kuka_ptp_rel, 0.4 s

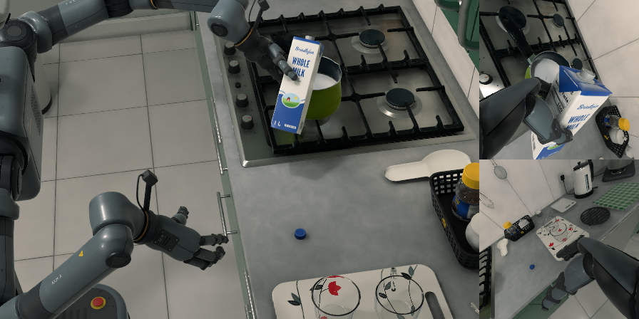R joints -9 57 45 118 -104 85 -104, 470 -376 210, 43 68 -60, 64 -69 -33, 86, tips 17 -5 124, 28 95 127, 6 100 125, -17 98 121. L joints 79 53 -59 73 -105 58 -41, 750 63 206, 55 -76 -36, -37 -60 71, 62, tips 15 -7 124, 27 -85 125, 6 -85 125, -16 -85 121. Torso joints 625. Camera 426 -1386 1379, 9 71 -70, 99 -15 -3

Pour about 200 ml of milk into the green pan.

R: GRIP(74.1)
R: SET_thumb({thumb_x 0.2, thumb_y 6.0, thumb_z -0.1})
R: SET_index({index_x -0.4, index_y -6.7, index_z -0.1})
R: SET_middle({middle_x 0.0, middle_y -6.4, middle_z 0.0})
R: SET_ring({ring_x 0.5, ring_y -6.0, ring_z -0.1})
L: PTP_REL {A1 6.20, A2 -0.97, A3 -5.35, A4 9.94, A5 -14.78, A6 4.41, A7 8.01}
L: GRIP(47.0)
